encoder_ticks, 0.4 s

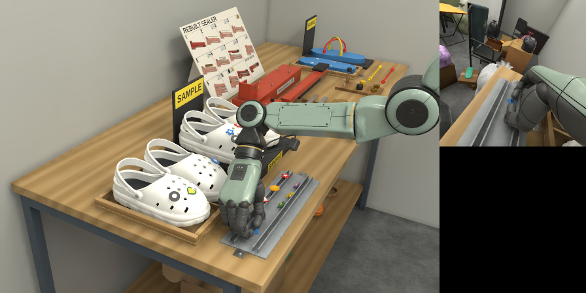R joints -13 25 56 41 -89 -83, 511 243 -21, -24 1 -97, -11 99 4, 6, tips 23 36 129, 24 71 131, 8 52 89, -13 48 80. Torso joints 772. Base. Camera 76 963 644, 52 -71 -47, -80 -60 2
1899,2327,2680,2510,1034,1105,6,23,36,129,24,71,131,8,52,89,-13,48,80,772,0,0,2048

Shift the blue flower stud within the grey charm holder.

1899,2329,2675,2510,1034,1102,0,23,40,127,25,68,129,8,52,85,-13,48,76,771,0,0,2048
